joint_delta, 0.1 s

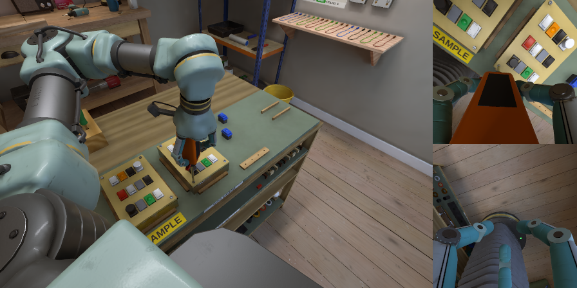R joints 99 62 -99 111 -120 106 -12, 443 -335 148, 0 0 -100, -89 -46 0, 38, tips 0 -27 146, 23 14 146, -23 13 147. L joints 101 62 -90 136 -126 125 86, 340 297 195, 1 14 -99, 56 82 12, 32, tips 0 20 141, 27 -25 145, -11 12 136. Torso joints 321. Base. Head 36 46. Camera 88 46 582, 57 41 -72, 58 -81 0

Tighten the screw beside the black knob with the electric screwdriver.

R499498500496500500499501t500500500i500500500m500500500 L489507500505488481502485t500488494i467530480m517491493 B500500500 E500500
